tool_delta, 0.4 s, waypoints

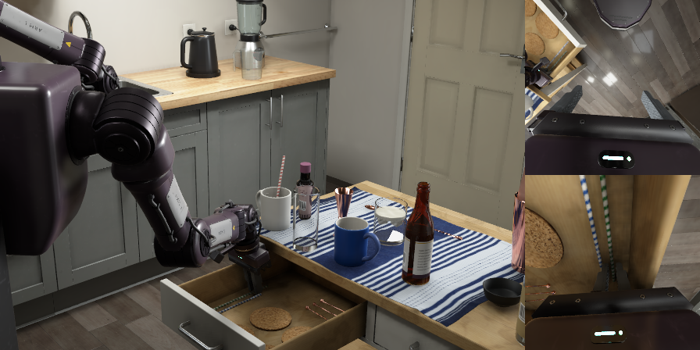R -14 866 1551, 17 98 15, -67 0 74, 13. L -361 533 1504, 0 100 0, -100 0 7, 110. Camera 882, 0 34 94, 100 -1 0

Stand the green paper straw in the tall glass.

R500501501500500500500 L500500500500500500500
